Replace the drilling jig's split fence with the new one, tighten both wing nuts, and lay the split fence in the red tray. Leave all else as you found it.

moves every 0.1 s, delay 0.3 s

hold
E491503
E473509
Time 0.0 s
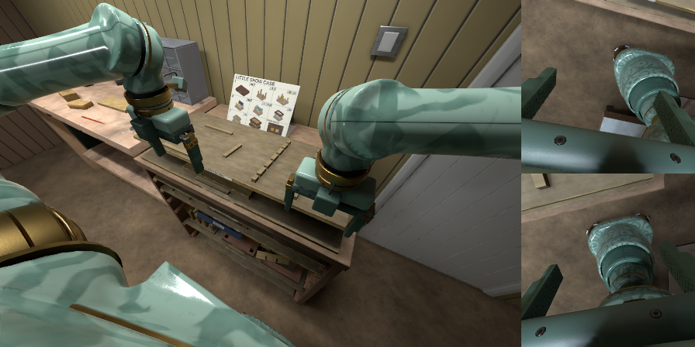C547 R527579293499600500588501453110e592514263 L452569324499600500589501454110e384527303 E528546

E456514
E454515
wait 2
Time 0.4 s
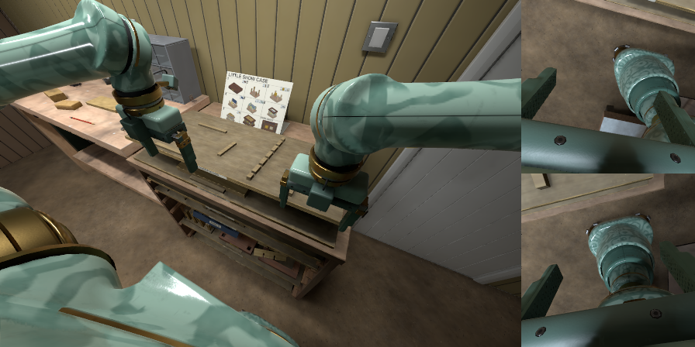C548 R522579296499600500592501460110e589513271 L444568320499600500592501462110e378526293 E523548

hold
hold
hold
hold
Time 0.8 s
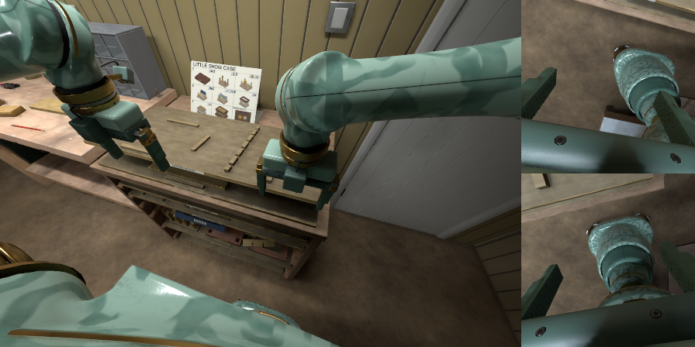C550 R514578298499600500596501471110e584513281 L434567313499600500596501472110e372525280 E517550

hold
B500501500
B502506500
B504514500
B506523500
R498500501 L498501501 B508531499
B510538499
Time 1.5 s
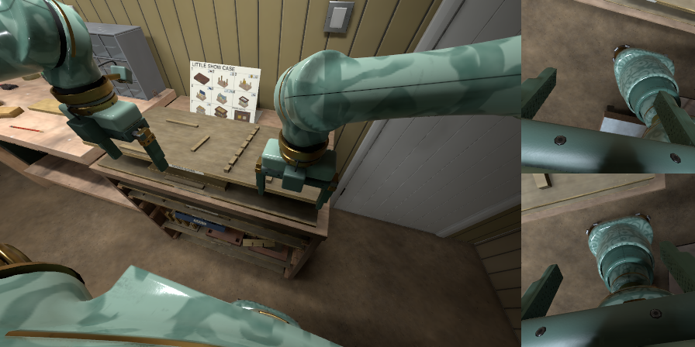C550 R514578298499600500596501471110e583513281 L434567313499600500596501472110e371525280 E517550

L499500500 B512544499
B513550499
B514555499
B515558499
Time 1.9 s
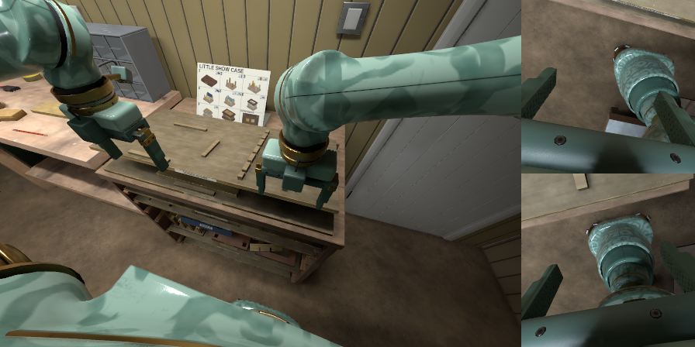C550 R514578298499600500596501471110e586513279 L434567313499600500596501472110e374525279 E517550

B516561499
B517562499
B517562499
B516561499
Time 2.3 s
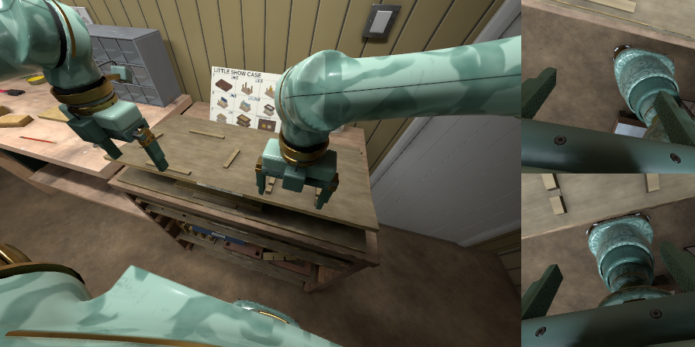C550 R514578298499600500596501471110e584513281 L434567313499600500596501472110e372526280 E517550

B515558499
B514554499
B513550500
B512545500
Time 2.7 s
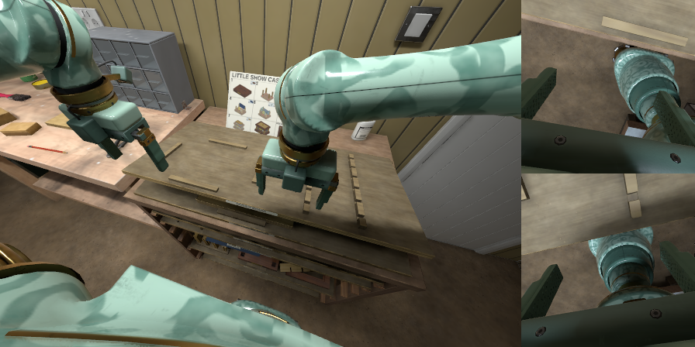C550 R514578298499600500596501471110e584513280 L434568313499600500596501472110e372526280 E517550

B510538499
B508531499
B506523500
B504515500
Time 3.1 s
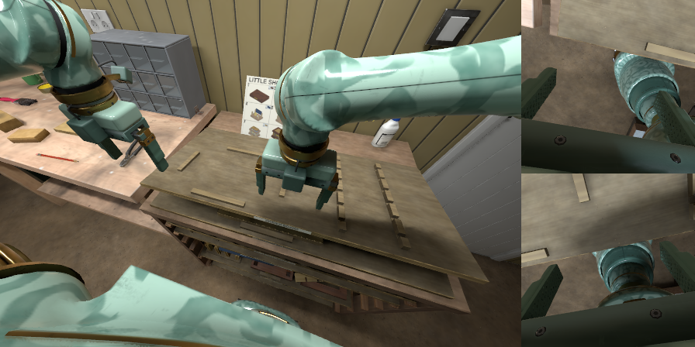C550 R514578298500600500596500471110e585513280 L434568313500600500596500472110e372526280 E517550

hold
hold
hold
hold
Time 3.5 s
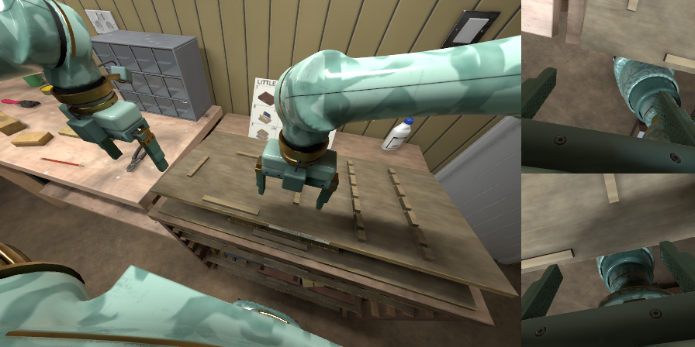C550 R514578298500600500596500471110e584513280 L434568313500600500596500472110e372526280 E517550

hold
R514502504499500500460 L505508511498500500460
R531505508498500500460 L512515523496500500460e512490520
R544508511497500500460 L517521532496500501460e519491529
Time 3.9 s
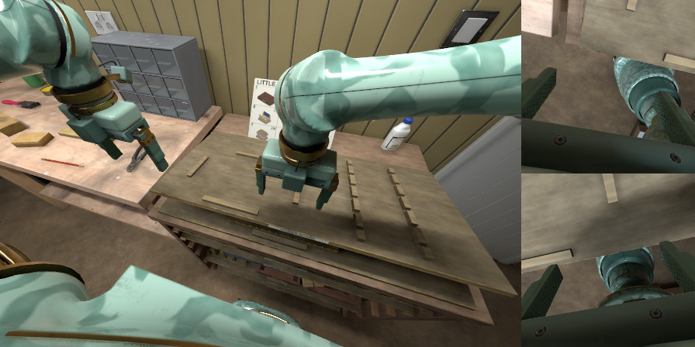C550 R514578298499600500596501471110e584513281 L434567313499600500596501472110e372526280 E517550

R549509513497500500468 L519525537496500501465
R550509514498500500500 L518527538497500501500
R550509514498500500500 L518528538497500501500
R550509513498500501500 L517530534497500500500
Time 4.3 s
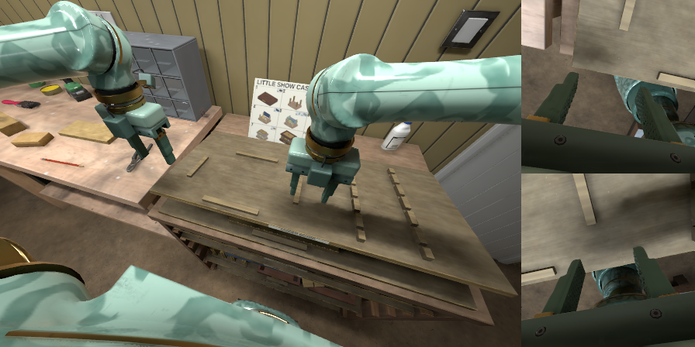C550 R530581303499600497596500471038e597517276 L440576325498600493596500472038e379521291 E517550

R550509514497500501500 L515533530497500500500
R550509514 L511531524497501501500
R550509513498500500500 L508526517497501501500
R550508513498500500500 L504515508
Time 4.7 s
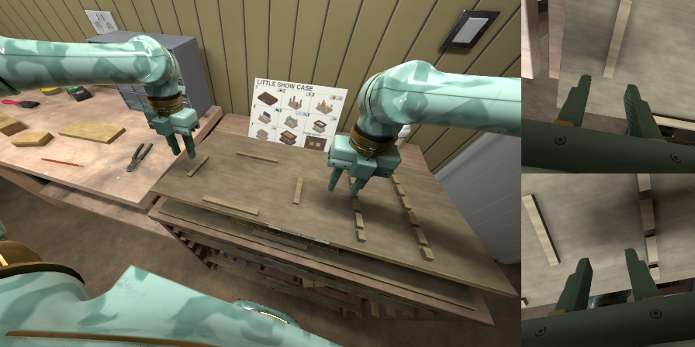C550 R555585310497600492596500471038e610523268 L447591341496599487596500472038e392521304 E517550

R551509513498500500500e513515488 L501505502
R550510514498500500500
R549513513498500500500
R547516513498500500500
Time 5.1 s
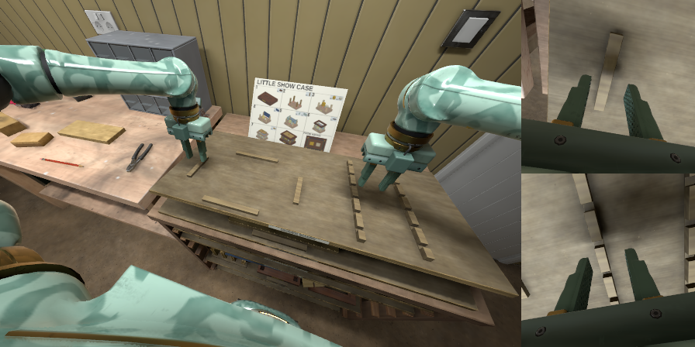C550 R574589315496599490596500471038e617529261 L449596345495599484596500471038e397523309 E517550

R544517513498499500500
R537516511498499500500
R528513508498500500500
R515508504
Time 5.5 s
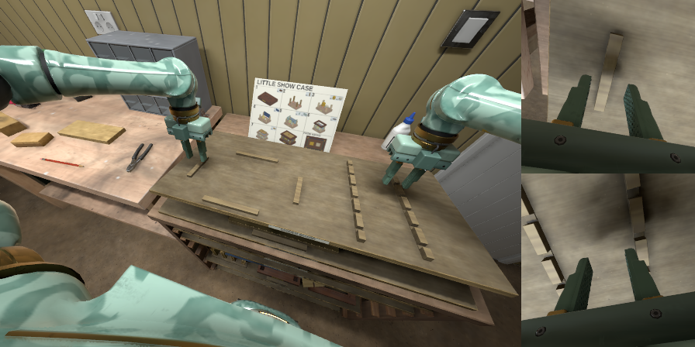C550 R596596321495599486596500472038e618535260 L449596345496599485596500471038e397523309 E517550

hold
hold
R499499500
R500500500500500500494 L500501500500500500494
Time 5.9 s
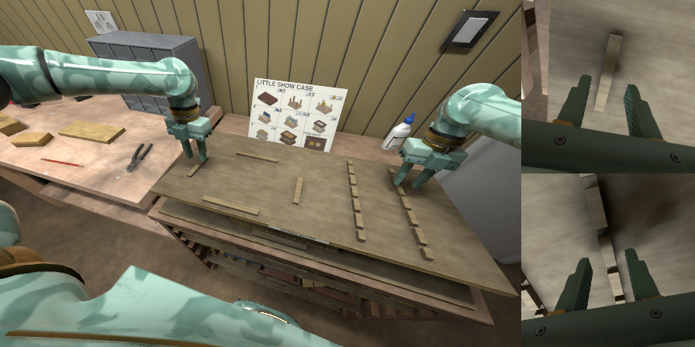C550 R602600323495599484596500471038e618538261 L449596345496599485596500471038e397523309 E517550

R500506500 L499506498
R499513498 L499512497
R499515497 L498515497500499500500
R500514498 L499514497
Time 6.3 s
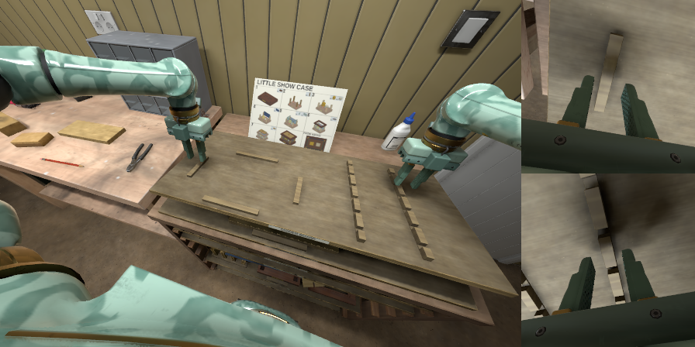C550 R602600323495599484596500471032e618538261 L449597345496599485596500471032e397524309 E517550

R499511498 L499511497
R499508498 L499508498
L500504499
L500501499
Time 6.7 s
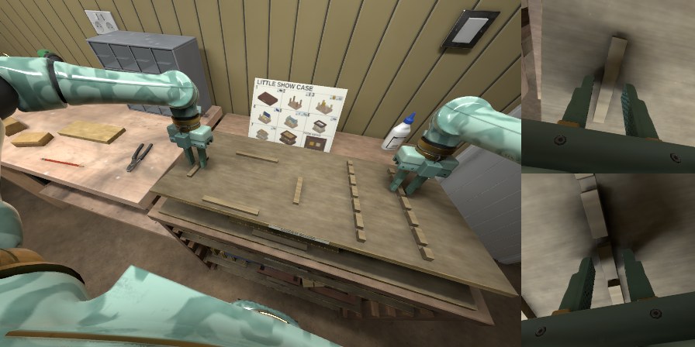C550 R602607322495599484596500471032e618542261 L448603343496599485596500472032e396527309 E517550

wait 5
R500500499
hold
hold
R500500499500500499468 L500501500500500500468
L500502500
R500501499
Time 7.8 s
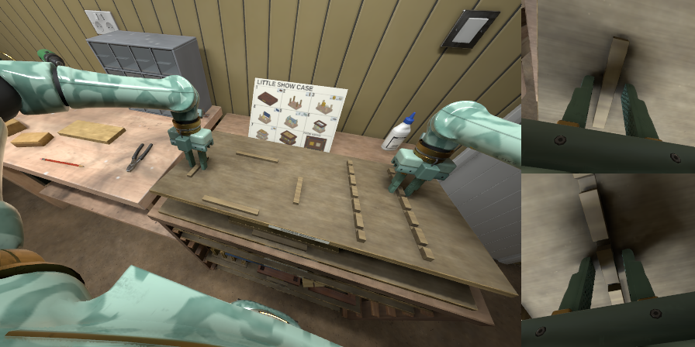C550 R602608322495599484596500471032e618542261 L448604343496599485596500472032e396527309 E517550

hold
hold
R500496499501500500500 L500498499501500500500
R500492500502500499500 L500495499502500499500
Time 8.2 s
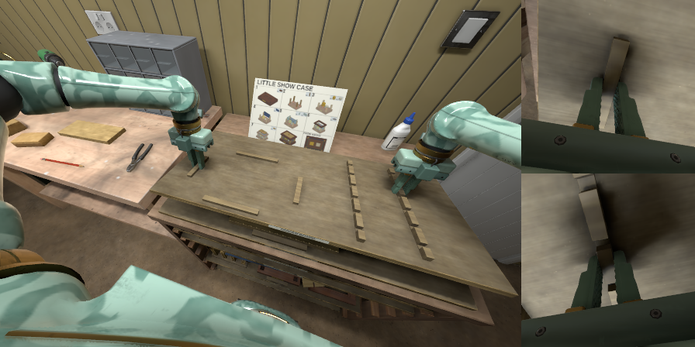C550 R602608322496599485596500471015e618542261 L448605344496599485596500472014e396527310 E517550

R500485500505500499500 L500490500504500498500
R500478501507500498500 L501485500507500498500
R500474501507499498500 L501482499506500498500
R500474501506499498500 L500482500506500498500
R500472501506500498500 L500481501506500498500
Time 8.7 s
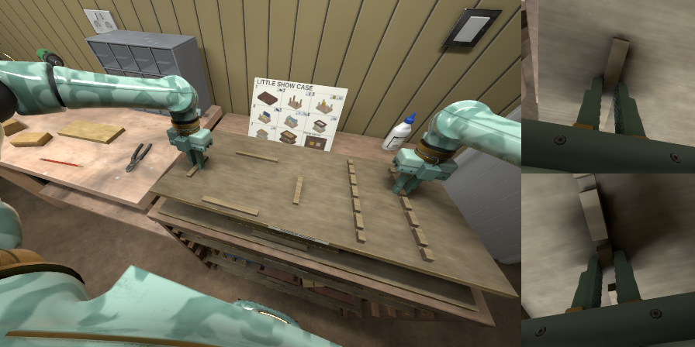C551 R602605322497599489596500471015e620540257 L448603343497599489596500472014e394527307 E517550

R499474500506500498500 L500483501505500498500
R499483499 L500488499503500499500
R499492499502499500500
R499495499
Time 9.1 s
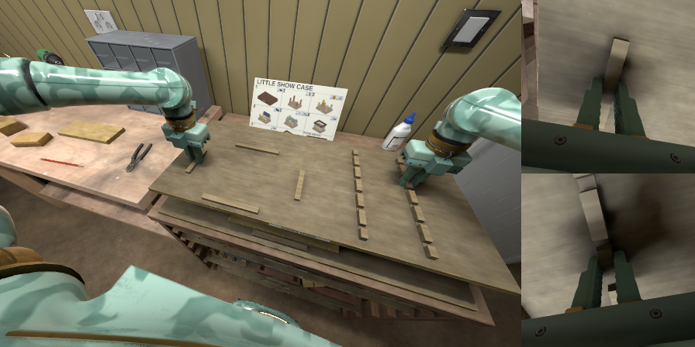C550 R602596323500600498596499471015e622536254 L448597344500600498596500472014e390525304 E517550

L500496498500500500500
hold
hold
B500502500
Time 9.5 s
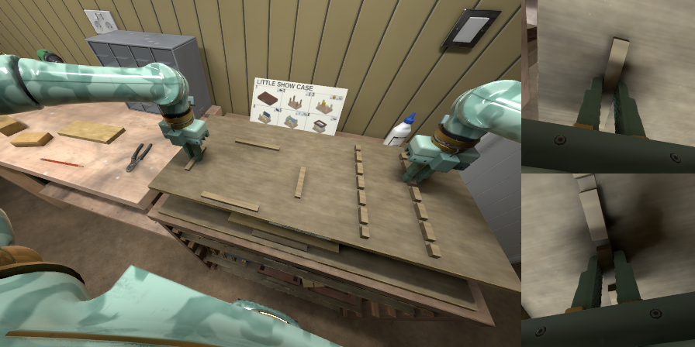C550 R602595323500600499596499471015e622536253 L448596344500600500596500472014e390525303 E517550

B500506500
B500511500
B500515500
B500519500
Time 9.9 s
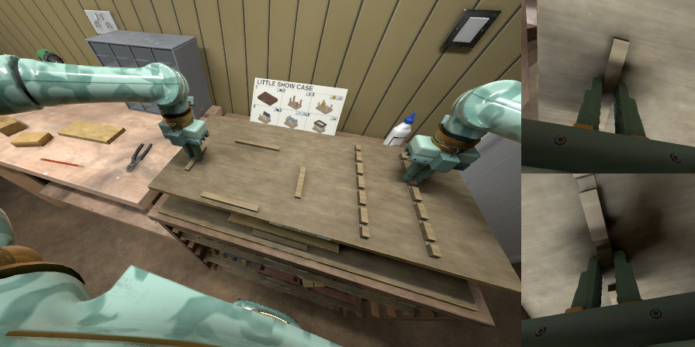C550 R602595323500600500596500471015e622536254 L448596344500600500596500472014e389525304 E517550

L499496498 B500523501
B500528501
B500532501
B499536500
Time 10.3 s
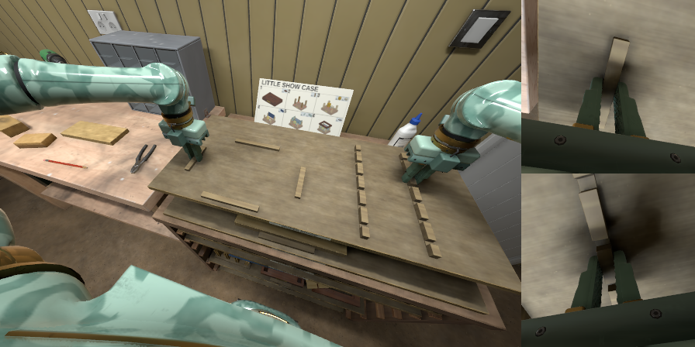C550 R602595323500600500596500471015e622536254 L448596344500600500596500472014e390525304 E517550

B499539500
B500542501
B500546501
B500549501
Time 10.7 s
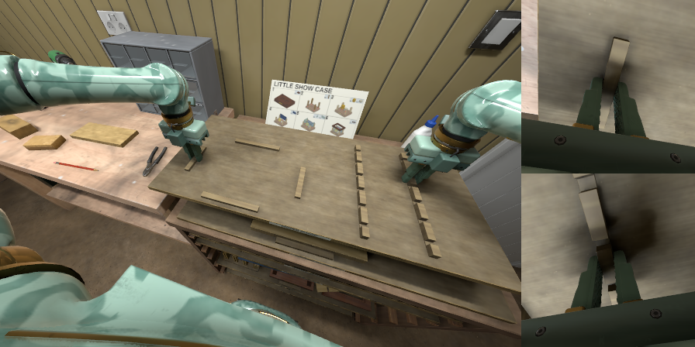C550 R602595323500600500596499471015e620536254 L448596344500600500596500472014e388525304 E517550

B500552501
B500554501
B499556501
B499559501
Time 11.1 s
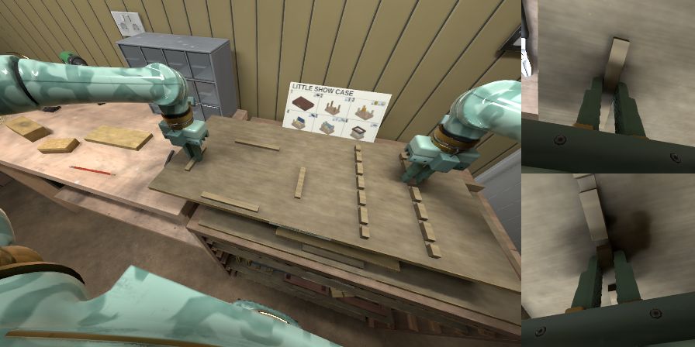C550 R602595323500600500596499471015e620536254 L448596344500600500596500472014e387525304 E517550

B500561501
B500563501
B500564501
B499564501
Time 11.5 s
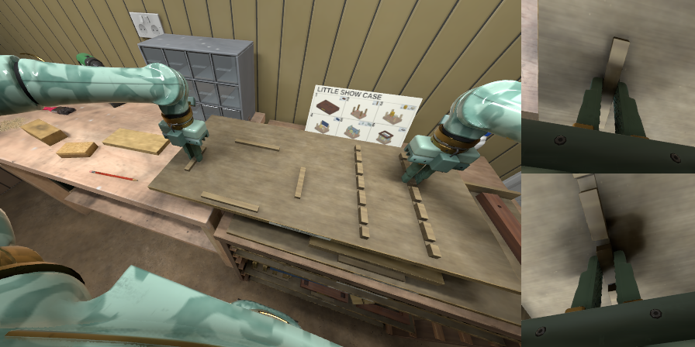C550 R602595323500600500596500471015e619536255 L448596344500600500596500472014e387525305 E517550

B499565501
B500565501
B500565501
B500565501
